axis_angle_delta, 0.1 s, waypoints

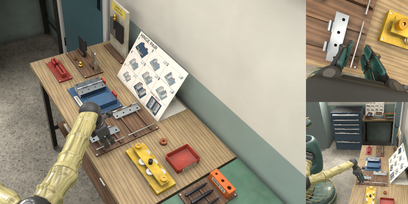R 665 -494 53, 31 -8 -95, -26 -97 0, 34. Base. Camera 20 -1196 1216, 59 43 -69, 65 -75 9

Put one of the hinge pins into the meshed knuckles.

position: 0.7 -0.2 -2.0; rotation: -0.56 0.70 -0.44 0.2; gripper: 2.4
base: -0.1 0.0 0.0
